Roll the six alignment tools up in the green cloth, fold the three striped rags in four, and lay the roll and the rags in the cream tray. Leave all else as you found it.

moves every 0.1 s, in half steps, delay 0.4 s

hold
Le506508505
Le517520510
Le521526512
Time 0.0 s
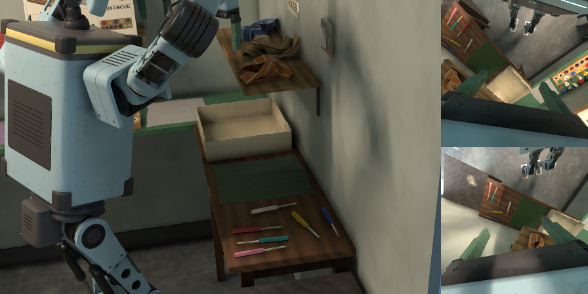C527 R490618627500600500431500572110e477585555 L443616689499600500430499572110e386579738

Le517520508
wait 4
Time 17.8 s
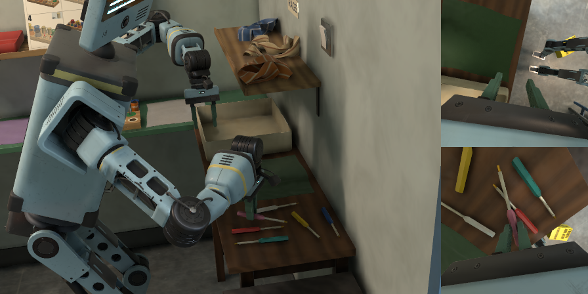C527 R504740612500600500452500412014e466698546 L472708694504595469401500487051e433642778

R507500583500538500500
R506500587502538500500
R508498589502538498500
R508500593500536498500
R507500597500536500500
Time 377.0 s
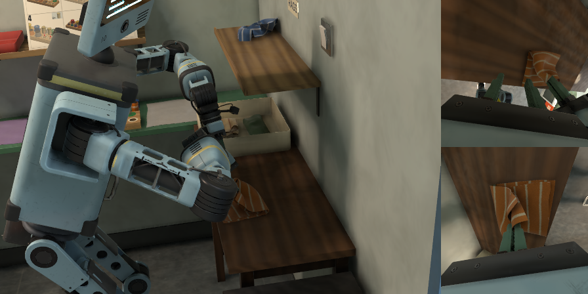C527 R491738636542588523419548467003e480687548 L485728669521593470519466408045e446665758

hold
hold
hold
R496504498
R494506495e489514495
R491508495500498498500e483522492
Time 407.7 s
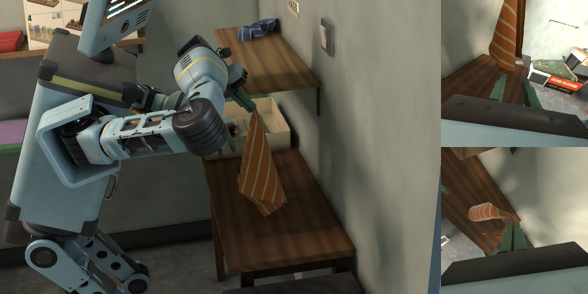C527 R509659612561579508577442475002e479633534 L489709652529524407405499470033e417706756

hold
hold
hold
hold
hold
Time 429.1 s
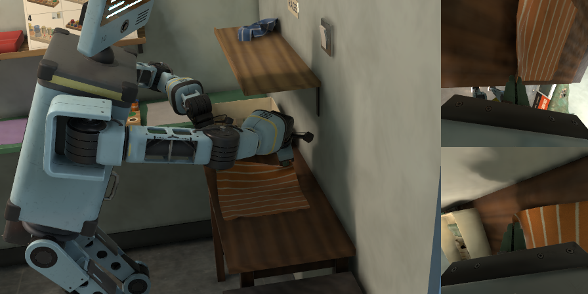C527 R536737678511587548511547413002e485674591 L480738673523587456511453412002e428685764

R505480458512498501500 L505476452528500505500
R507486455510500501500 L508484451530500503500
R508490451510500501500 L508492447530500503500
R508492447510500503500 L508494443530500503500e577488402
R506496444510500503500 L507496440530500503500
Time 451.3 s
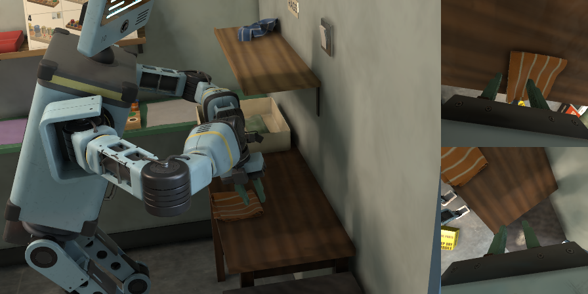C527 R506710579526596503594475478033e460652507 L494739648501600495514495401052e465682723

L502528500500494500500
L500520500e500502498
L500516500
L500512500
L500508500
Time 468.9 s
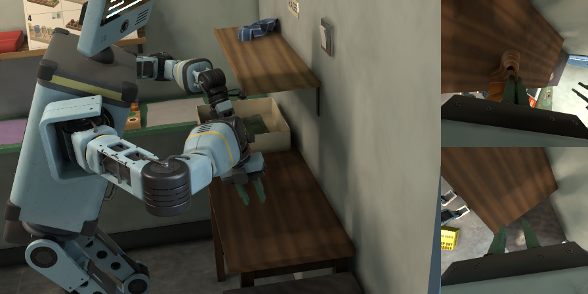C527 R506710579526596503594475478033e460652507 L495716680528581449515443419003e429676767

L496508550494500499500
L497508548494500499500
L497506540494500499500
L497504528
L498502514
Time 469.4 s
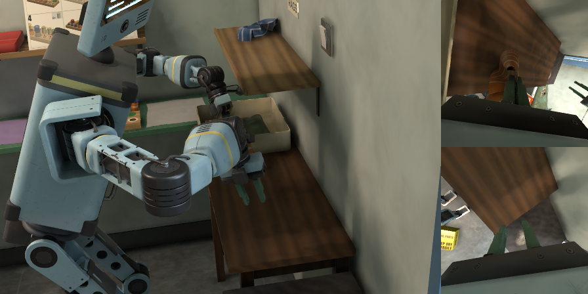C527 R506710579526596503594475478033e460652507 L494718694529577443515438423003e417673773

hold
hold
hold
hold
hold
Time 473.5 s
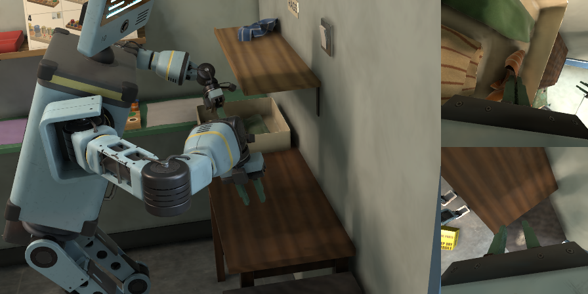C527 R506710579526596503594475478033e460652507 L488734746529573438514433427003e399667778

hold
L500504504
L499508506502500498500
L497512508
L497516510504498500500
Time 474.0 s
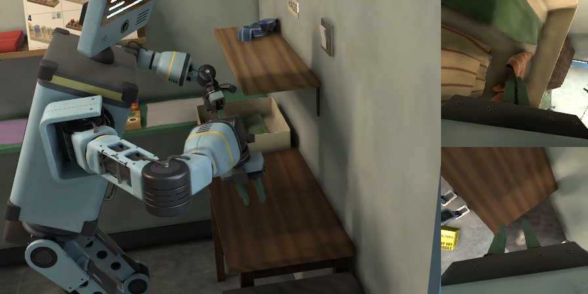C527 R506710579526596503594475478033e460652507 L488736748528576441515436425003e399667778

L499518510506498501500
L499516508506500501500
L499516508506500501500
L499516506506500501500
L500512504506500501500
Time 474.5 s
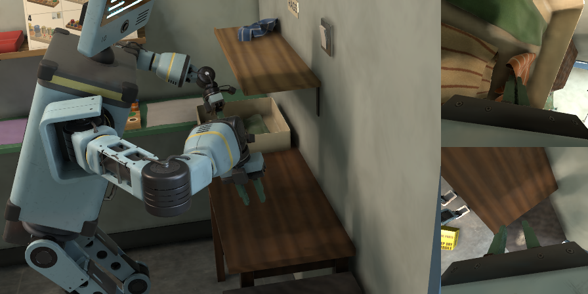C527 R506710579526596503594475478033e460652507 L487739750529577443515438423003e399668778

L500508502506500501500
L500504500
hold
hold
L500500502500500500510
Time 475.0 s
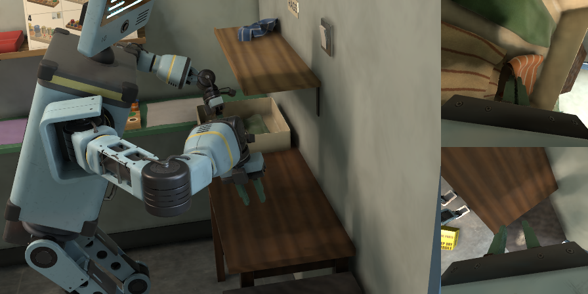C527 R506710579526596503594475478033e460652507 L487744752528581448516443420003e400669778

L500498504498500502512
L499494510
L498490514498500500500
L498488518498500500500
L498488522498500500500
L497484524
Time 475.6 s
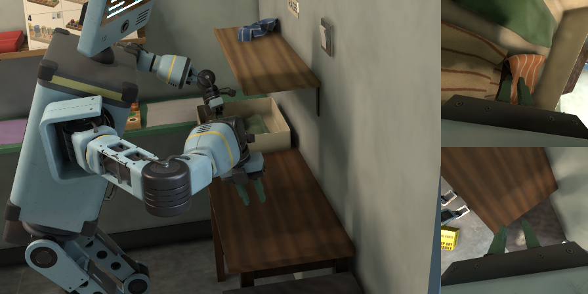C527 R506710579526596503594475478033e460652507 L487743752528581448516442420015e400669778

L495482526
L495478528
L495472526500500500503
L496466518
L495460509502500500504
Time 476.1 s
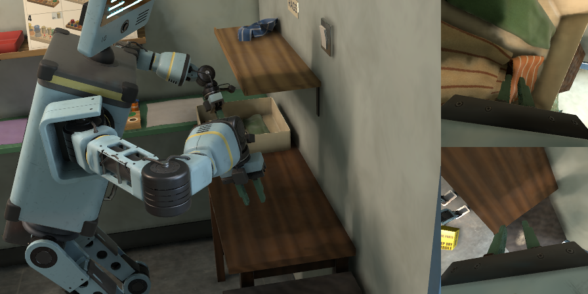C527 R506710579526596503594475478033e460652507 L486740758528580447516441421015e399667778

L494452503504500500500
L492448499506500501504
L487448490506500501500
L484452480506500501500
L485464474504500500500
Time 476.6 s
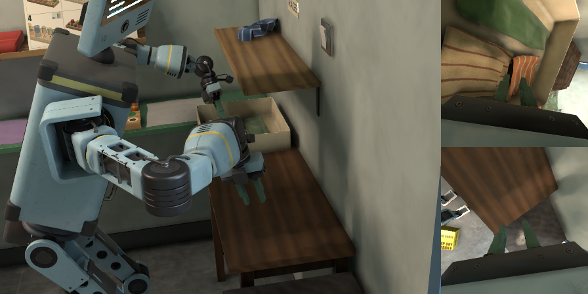C527 R506710579526596503594475478033e460652507 L485732762528580447516442420022e397664779

L489476477504500502500
L494486485
hold
hold
hold
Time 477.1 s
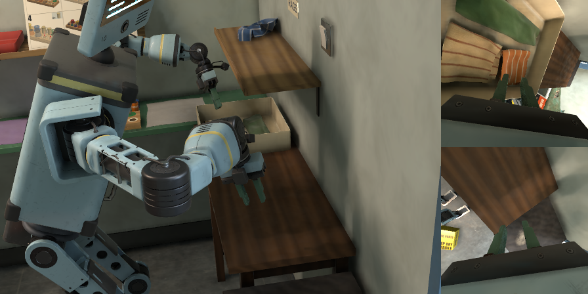C527 R506710579526596503594475478033e460652507 L481719758528583452516446417026e390657780

L495490493505498494504
L489476487511494489510
L482462480518490486500
L479452475522488482500
L482444478524486481500
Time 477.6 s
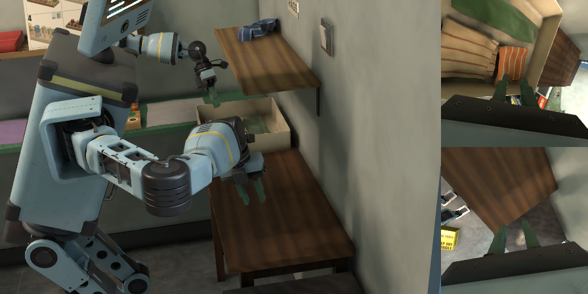C527 R506710579526596503594475478033e460652507 L481717757527584453517447417028e390656780

L487442487524486481500
L494440495524486481500e459474489
L500440502524484481503e467480490
L502442504524484481500
L503442506525484479500
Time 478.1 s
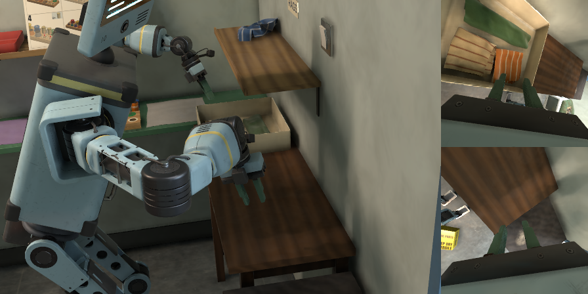C527 R506710579526596503594475478033e460652507 L476704752546585476519463409036e375643778

L503438506525484479500
L503434506523484478500
L501432506522484480500
L501428508522484484500
L505420513519484488500
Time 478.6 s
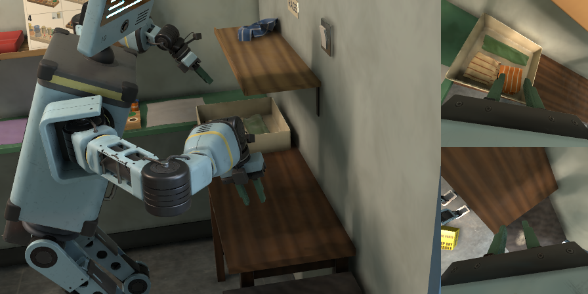C527 R506710579526596503594475478033e460652507 L476689753563578500527479406039e369639776

L508414519517486490500
L511406529515486492500
L516404540513484493500
L521416547511486495500
L526428553506488497500
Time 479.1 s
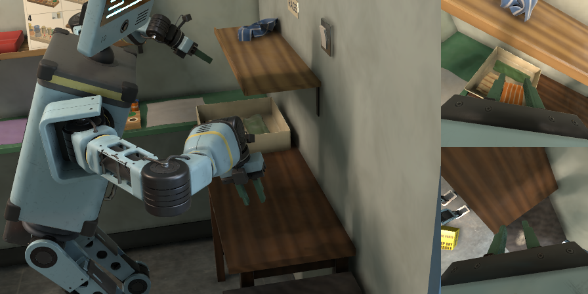C527 R506710579526596503594475478033e460652507 L478666756572564527540494408039e369639776

L535444560500490500500
L547458568498492504500
L556470575495494508500e600544501
L562476577495494509500
L566482576495494511500
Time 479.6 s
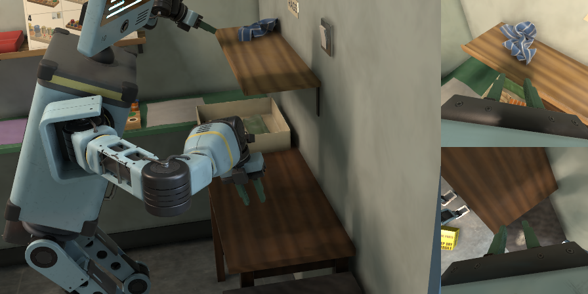C527 R506710579526596503594475478033e460652507 L484644769570559540550499413039e385648780

L566492572494494513500
L563496569495496511500
L557502565495496509500
L554508560495496509500
L554512556495498509500
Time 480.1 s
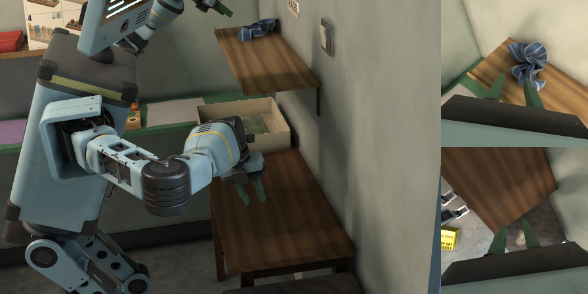C527 R506710579526596503594475478033e460652507 L501639789561569539554499416039e413656777

L554516552495498509500
L551520548495498509500
L540520539495498508500
L527516527497500506500
L514508516
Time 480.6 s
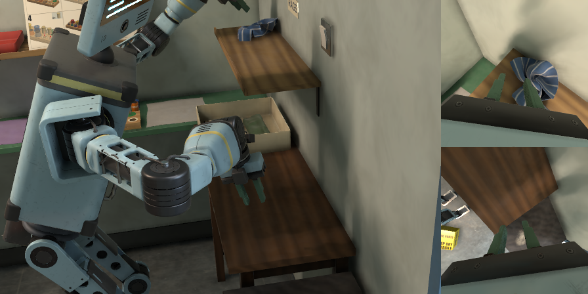C527 R506710579526596503594475478033e460652507 L516641805553577535556499417039e431650770

hold
hold
hold
hold
hold
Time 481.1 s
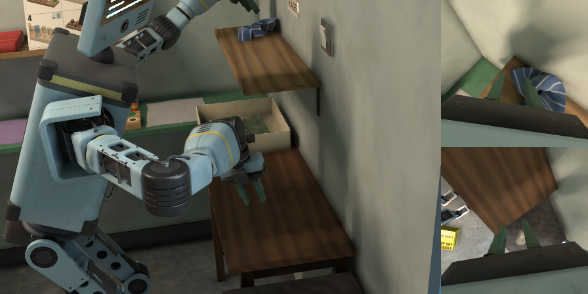C527 R506710579526596503594475478033e460652507 L522645810549581533556499417039e438645765

L504506504500498500500
L509514507498498500500
L517522508
L521526510498498502500
L521528510
L519526510498498500500
L515522510
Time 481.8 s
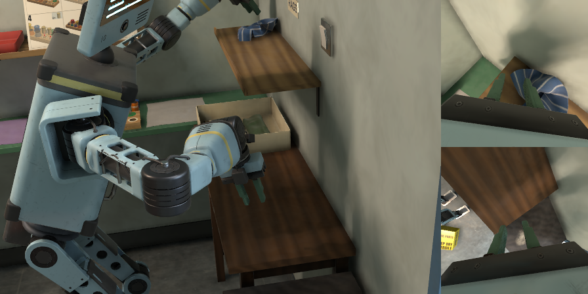C527 R506710579526596503594475478033e460652507 L524647812549581533557499418039e440645764

L511518507
L508514503500500500500
L502514500
L500514500
L500512500
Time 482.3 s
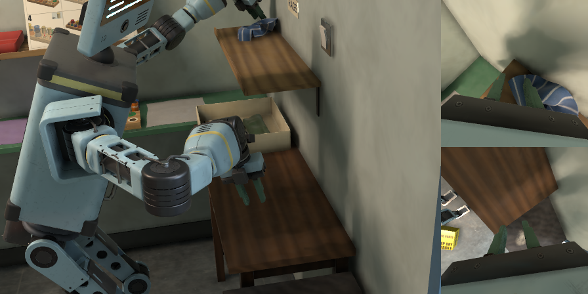C527 R506710579526596503594475478033e460652507 L529654814548582532558498419039e443644761

L500510500
L500508500
hold
hold
L500502500
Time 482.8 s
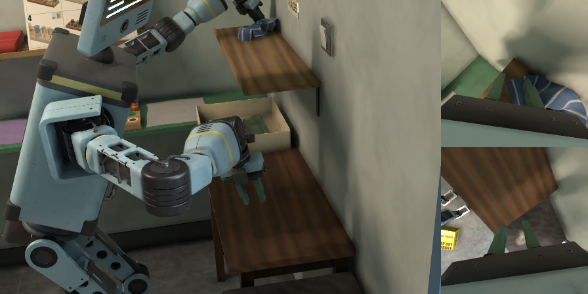C527 R506710579526596503594475478033e460652507 L529658814548582532558498419039e443646762

hold
hold
hold
L498500500500492500500
L498500500500484500500
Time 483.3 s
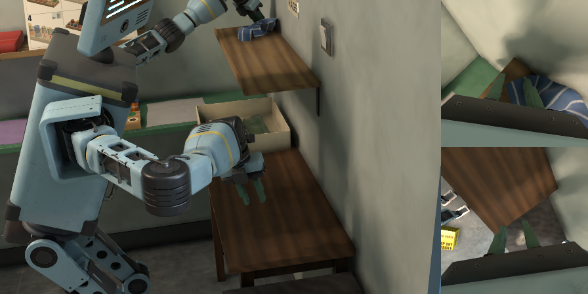C527 R506710579526596503594475478033e460652507 L529659814548582532558498419039e443647762

L498502500500484500500
L498504498500486500500
L498506500
hold
hold
L500502500
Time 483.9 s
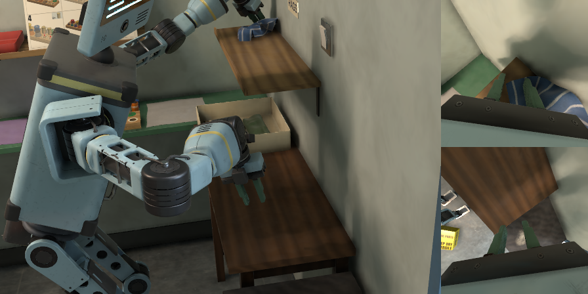C527 R506710579526596503594475478033e460652507 L529659814545582537566498425039e443648762

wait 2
L500504500
L500506500500500502494
hold
L502506498500500502497
hold
L502506498500498502497
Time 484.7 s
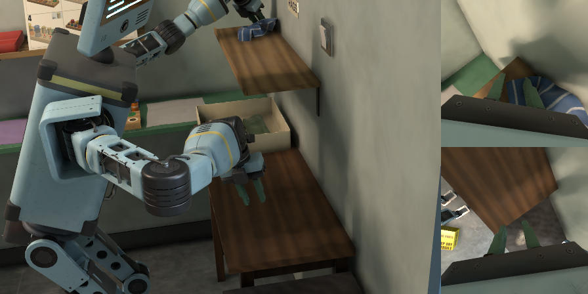C527 R506710579526596503594475478033e460652507 L528659814544582537567498426033e443648762

L504504496502496504500
L504504496506496505496
L504504496505496507500
L502504498505494507495
L504504496505494507500
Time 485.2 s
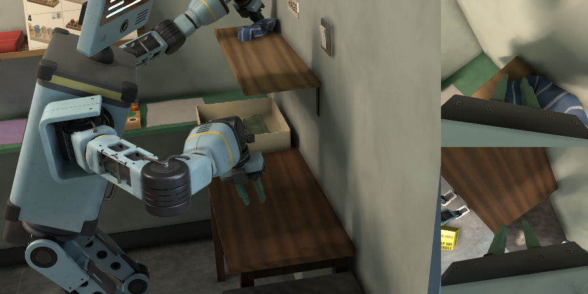C527 R506710579526596503594475478033e460652507 L529659813543582538568498427027e443648761

L502504498505494507494
L504504498
L502504498502500502497
L504504498
L502504498500500500495
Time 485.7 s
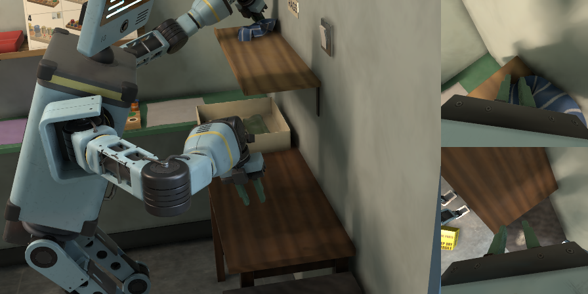C527 R506710579526596503594475478033e460652507 L529659812536582545572506431011e446647759

L504504498
hold
L502504498
L502504498
hold
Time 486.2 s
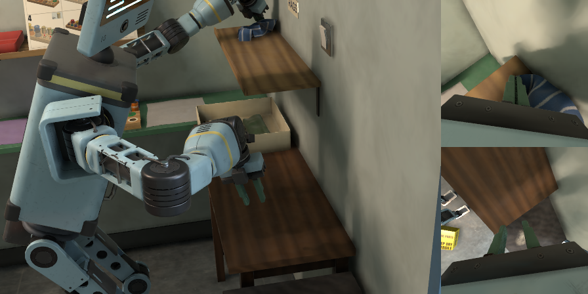C527 R506710579526596503594475478033e460652507 L530659812536581546572507431002e446647759

hold
L502500498
L500494496
L497484494
L493474493
L489468489
L487468487
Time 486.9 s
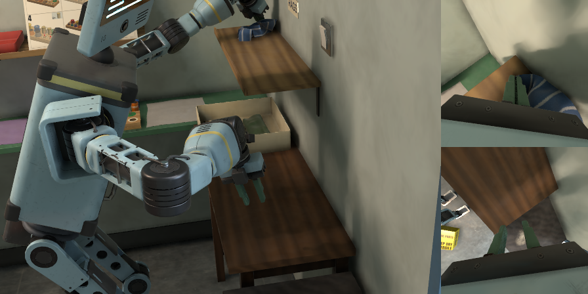C527 R506710579526596503594475478033e460652507 L530659812536582545572507431002e447647758

L493480491
hold
hold
L500500500
hold
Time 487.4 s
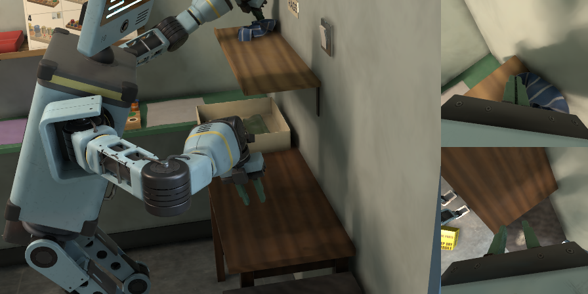C527 R506710579526596503594475478033e460652507 L528652809536582546572507431002e445645759

L500498500
L498490496500504498500
L495480489501506494500
L490468483499510490500
L486458478501512490500
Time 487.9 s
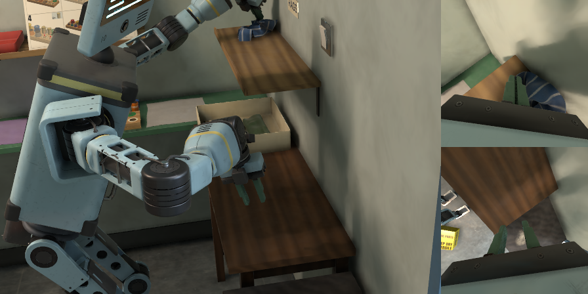C527 R506710579526596503594475478033e460652507 L528652809536582545572507431002e445645759

L485452474501514488500
L485452470503514488500
L481452470503514488500
L480448467505514489500
L478446467507512489500
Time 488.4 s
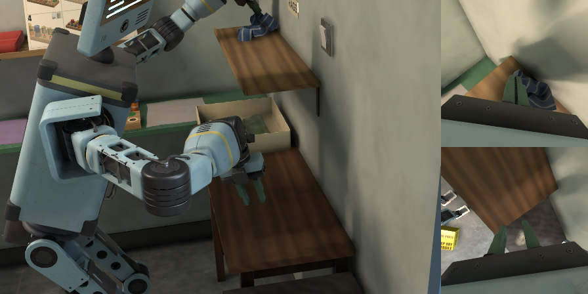C527 R506710579526596503594475478033e460652507 L525642804547578542565502424002e440646763

L476446463508512487500
L474444461508512487500
L472442461508512487500
L468442458508512487500
L469446454508512487500
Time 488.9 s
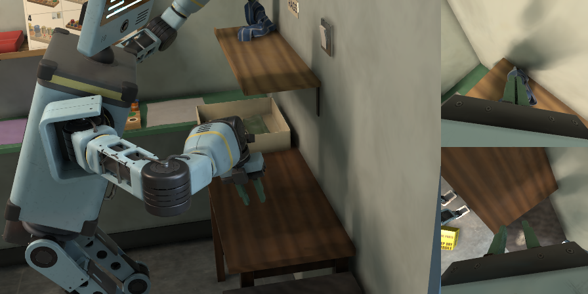C527 R506710579526596503594475478033e460652507 L520629796559570540557500418002e435646767

L469450454508510487500
L469454452508512487500
R500500502502500500500 L468458448508514487500
R500500502504498500500 L466460446508514487500
R500500504508496501500 L464460444506514485500
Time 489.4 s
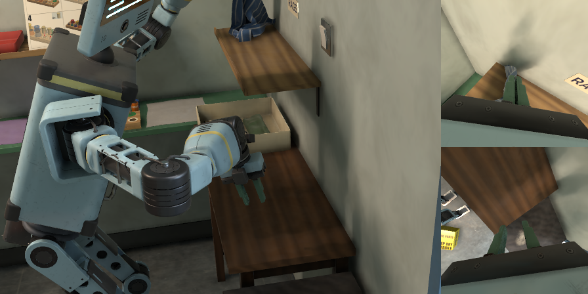C527 R506710579526596503594475478033e460652507 L511613783573557538547499412002e429645770

R501500508512496501500 L463460439506516485500
R501502510516494502500 L463464435506516485500
R499502512518492502500 L463468433504516486500
R498502514520492502500 L465474432503514488500
R498502516520492504500 L468480430503514492500
